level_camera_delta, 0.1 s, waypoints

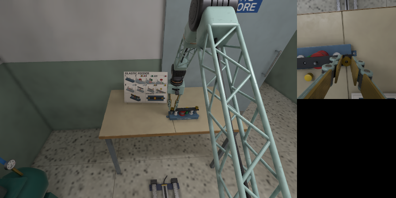R 200 754 823, 0 100 0, -99 0 15, 26. Camera 1670, 0 63 78, 100 0 0

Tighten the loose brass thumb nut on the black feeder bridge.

R499499499500542500474
